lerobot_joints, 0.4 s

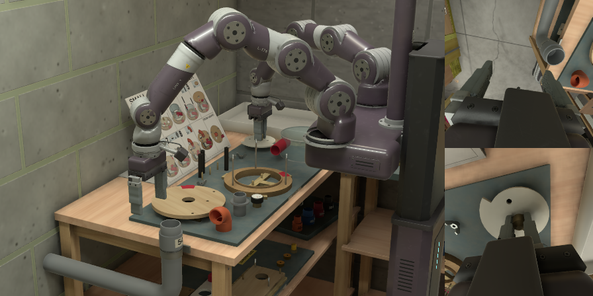R joints 26 70 10 58 0 42 -23, 530 -414 52, 0 -1 -100, -3 -100 1, 21. L joints 43 45 7 88 0 40 -43, 398 503 180, 0 0 -100, 0 -100 0, 94. Torso joints 803. Base. Camera -494 1801 876, 44 -83 -34, -88 -47 0
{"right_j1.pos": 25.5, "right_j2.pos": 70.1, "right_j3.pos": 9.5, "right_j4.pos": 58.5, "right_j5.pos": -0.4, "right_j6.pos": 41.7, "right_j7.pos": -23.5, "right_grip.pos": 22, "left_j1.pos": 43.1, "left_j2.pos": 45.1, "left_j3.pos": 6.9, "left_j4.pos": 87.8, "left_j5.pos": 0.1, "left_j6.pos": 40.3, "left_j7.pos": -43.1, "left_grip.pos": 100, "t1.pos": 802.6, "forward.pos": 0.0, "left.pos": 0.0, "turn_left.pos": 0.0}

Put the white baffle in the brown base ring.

{"right_j1.pos": 24.0, "right_j2.pos": 54.4, "right_j3.pos": 11.5, "right_j4.pos": 70.4, "right_j5.pos": -0.1, "right_j6.pos": 43.5, "right_j7.pos": -26.9, "right_grip.pos": 0, "left_j1.pos": 43.1, "left_j2.pos": 45.1, "left_j3.pos": 6.9, "left_j4.pos": 87.8, "left_j5.pos": 0.1, "left_j6.pos": 40.3, "left_j7.pos": -43.2, "left_grip.pos": 100, "t1.pos": 802.6, "forward.pos": -0.1, "left.pos": 0.1, "turn_left.pos": 0.0}
